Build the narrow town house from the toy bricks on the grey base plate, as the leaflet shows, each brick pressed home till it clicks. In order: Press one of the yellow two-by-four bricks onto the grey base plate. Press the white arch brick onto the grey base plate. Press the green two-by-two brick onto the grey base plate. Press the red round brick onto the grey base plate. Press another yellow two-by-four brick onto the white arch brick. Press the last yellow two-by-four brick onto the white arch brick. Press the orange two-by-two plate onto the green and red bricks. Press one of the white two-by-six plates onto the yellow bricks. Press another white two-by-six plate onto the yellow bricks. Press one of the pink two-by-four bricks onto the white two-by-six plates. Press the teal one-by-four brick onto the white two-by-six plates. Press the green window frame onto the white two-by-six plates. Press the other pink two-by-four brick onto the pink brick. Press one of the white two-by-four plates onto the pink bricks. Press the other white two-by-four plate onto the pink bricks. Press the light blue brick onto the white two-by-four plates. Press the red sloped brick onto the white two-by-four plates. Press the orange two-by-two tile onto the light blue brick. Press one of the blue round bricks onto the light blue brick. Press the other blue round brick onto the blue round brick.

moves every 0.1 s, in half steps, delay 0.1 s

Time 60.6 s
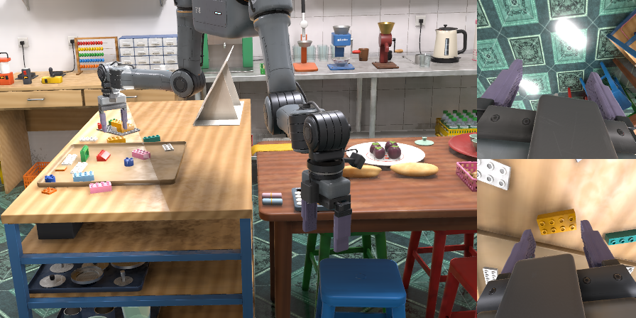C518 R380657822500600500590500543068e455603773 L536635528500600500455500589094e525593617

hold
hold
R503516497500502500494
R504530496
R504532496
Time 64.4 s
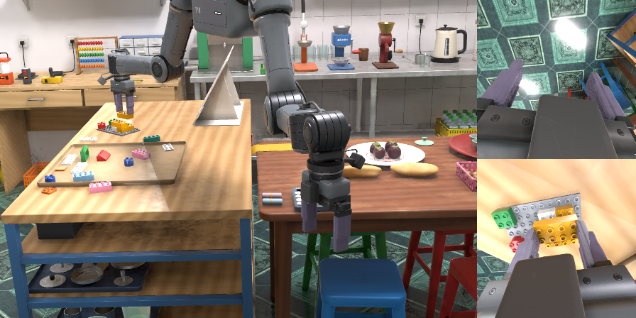C518 R384651864501600500575500434057e436594796 L536635528500600500455500589094e524593617

R500508500
hold
hold
R500512497499500501500
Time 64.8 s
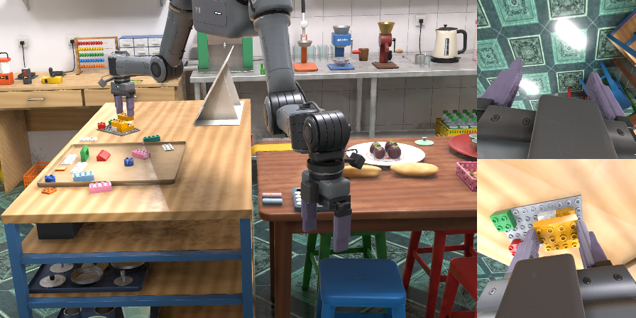C518 R384653864500600500575500434057e436594795 L536635528500600500455500589094e524593617

R498524496
R498520496
R499510499
R499506501
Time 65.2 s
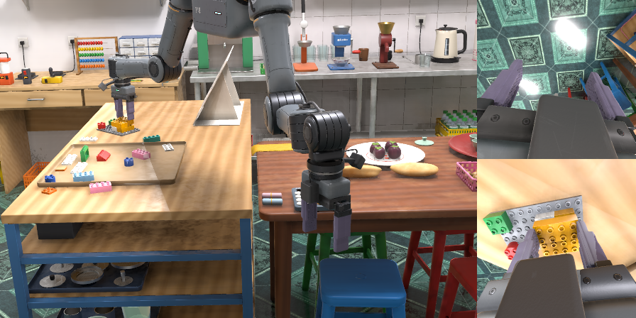C518 R384656864500600500575500434057e434594794 L536635528500600500455500589094e524593617

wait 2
R501500501
R501500499
R501504496
R503518494
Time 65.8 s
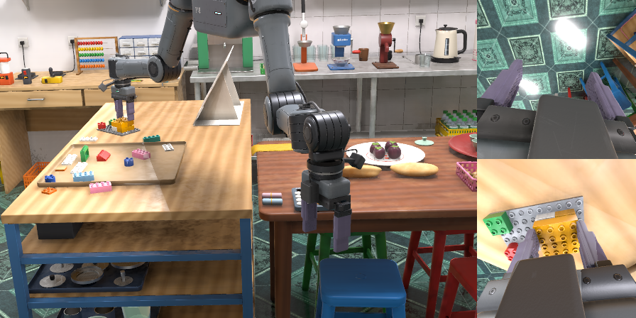C518 R384657864500600500575500434057e434594793 L536635528500600500455500589094e524593617

R504532493
R504534493
hold
hold
R503514497
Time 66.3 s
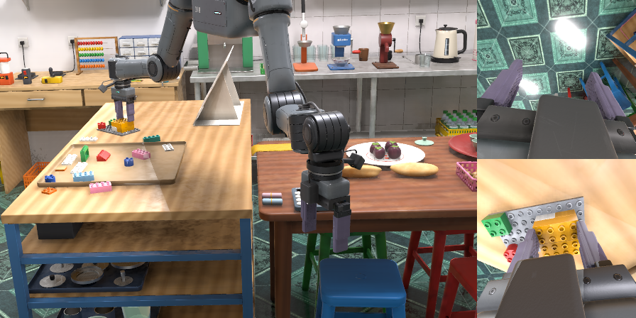C518 R383658864500600500575500434057e434594793 L536635529500600500455500589094e524593617

R500502500500500500510
R500500500500500500507
hold
R500498500
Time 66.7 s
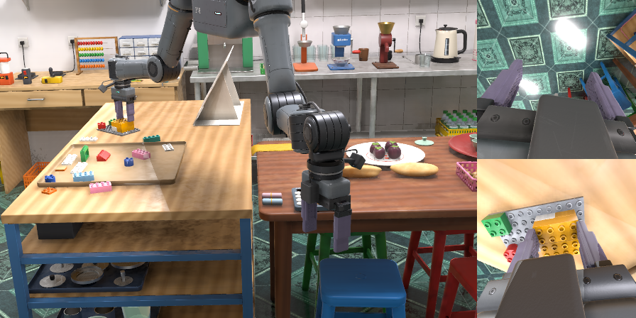C518 R383658864500600500575500434057e433594793 L536635528500600500455500589094e524593617

hold
R500500500
R499498499
R498486493
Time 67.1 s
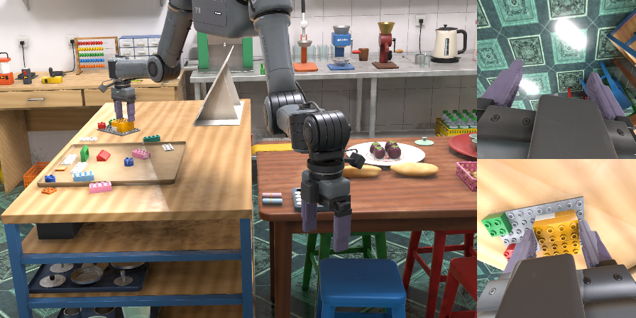C518 R383658864500600500575500434064e433594793 L536635528500600500455500589094e525593617

R498476482500498500472
R492476451500496500500
R484484418500494500500
R481494399500486500500
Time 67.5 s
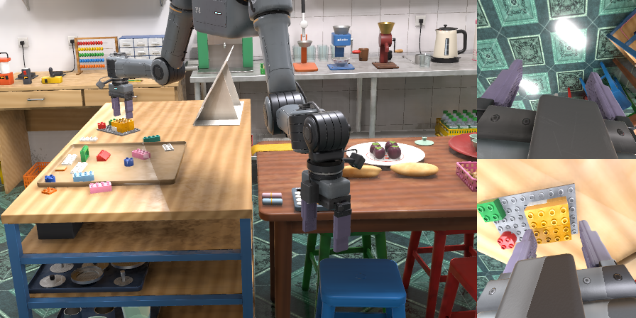C518 R382653856500600500577500436063e437596792 L536635529500600500455500589094e525593617

R482498394499478499500
R481500396499470499500
R481502399500466500500
R481502399497464500500
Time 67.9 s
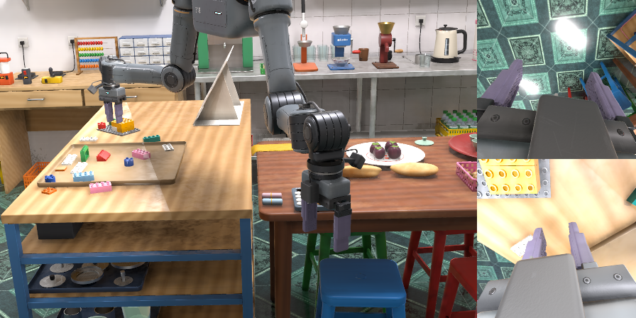C518 R378652833500600501587500451036e446600784 L536635529500600500455500589094e525593617

R481502399497462500500e526510467
R481502401500462500500
R482502403500464500500
R481500401499464501500
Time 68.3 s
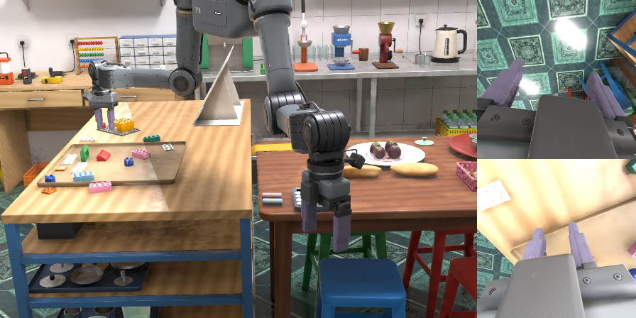C518 R374653811500600500597500478036e453602778 L536635528500600500455500589094e525593617

R481500401499464501500
R481502401499464499500
R481502401499464499500
R481500401499462501500
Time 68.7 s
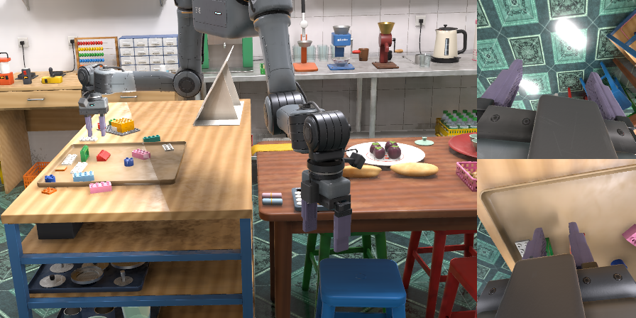C518 R369653789501600500600499505036e455602775 L536635528500600500455500589094e525593617

R481500401499462501500
R481502401500464500500
R481502401500464500500
R481500401499464499500
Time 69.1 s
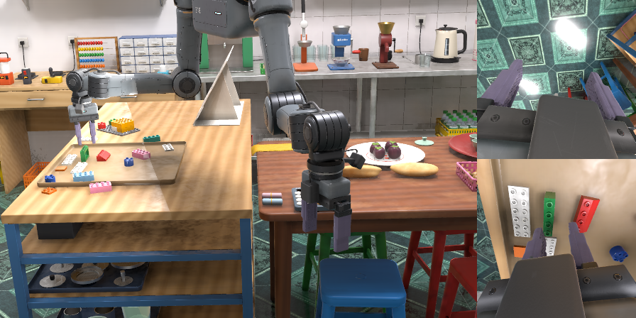C518 R365653767500600501594500533036e454603772 L536635528500600500455500589094e525593617

R482500400499464499500
R481500401499464501500
R481502401499464501500
R482502400500464500500
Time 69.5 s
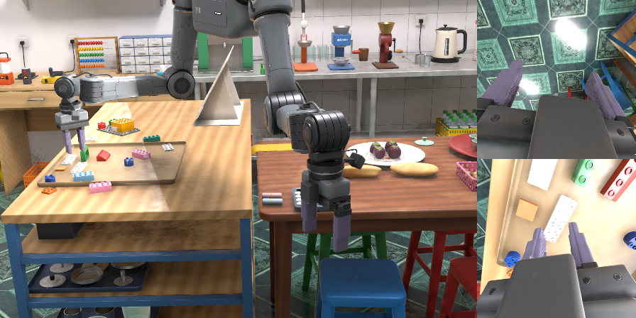C518 R361653745500600500581500558036e448602768 L536635528500600500455500589094e525593617

R481500399500464500500
R481500401497464500500
R481500401497464500500
R482500397500466500500
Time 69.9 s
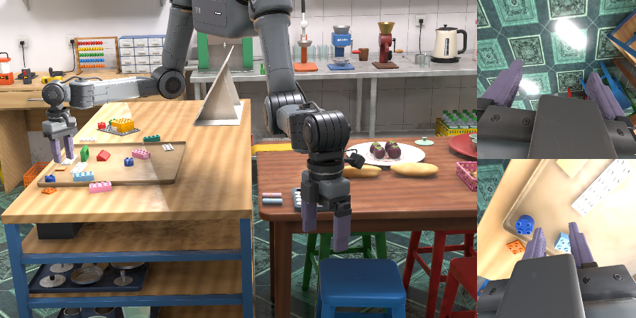C518 R357654723500600500562500578036e440600759 L536635528500600500455500589094e525593617

R481502396500472500500
R481510401499480501500
R484520413499488501500
R490530444
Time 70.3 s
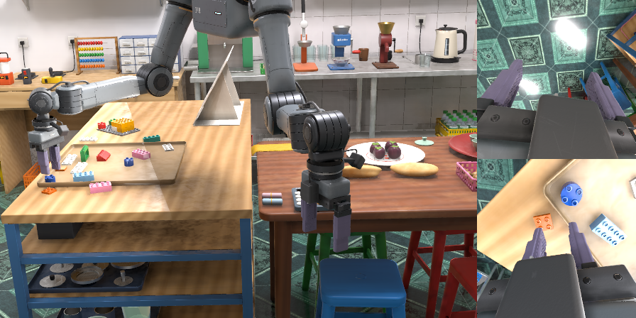C518 R353655701500600500546499589036e431595747 L536635528500600500455500589094e525593617

R497532477
R500520497
R501506501
hold
